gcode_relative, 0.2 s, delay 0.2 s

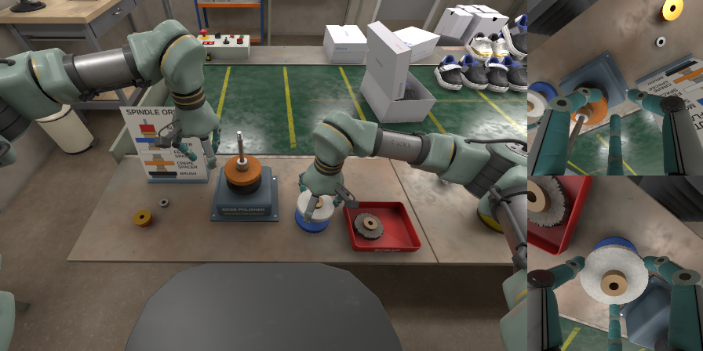R 440 -140 863, 0 0 -100, -1 100 0, 90, tips 0 -55 147, 46 25 147, -46 25 147. L 495 141 987, 1 0 -100, -1 100 0, 44, tips 0 30 146, 26 -15 147, -26 -15 147. Base. Head 0 50. Camera 104 -1 1384, 64 0 -77, 0 -100 0

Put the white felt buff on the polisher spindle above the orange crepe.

T1 G91 G1 X9.8 Y19.4 Z49.4 A0.0 B0.0 C0.0 S75.5
T1 M100 (index) -0.1 -1.0 -0.2
T1 M100 (middle) -0.3 -1.3 -0.2
T2 G91 G1 X1.0 Y40.7 Z-31.7 A0.0 B0.0 C0.0 S44.1
